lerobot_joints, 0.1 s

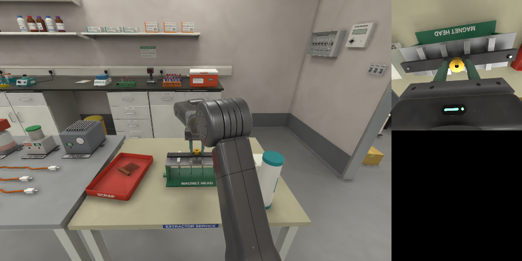R joints -58 45 51 0 83 -160, 444 497 154, 0 0 -100, -61 79 0, 43. Torso joints 428. Camera -98 61 625, 69 56 -46, 63 -77 0
{"j1.pos": -58.2, "j2.pos": 45.5, "j3.pos": 51.4, "j4.pos": 0.0, "j5.pos": 83.1, "j6.pos": -159.7, "grip.pos": 39, "t1.pos": 427.8}

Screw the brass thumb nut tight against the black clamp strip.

{"j1.pos": -58.2, "j2.pos": 45.6, "j3.pos": 51.2, "j4.pos": 0.0, "j5.pos": 83.3, "j6.pos": -159.7, "grip.pos": 2, "t1.pos": 427.8}
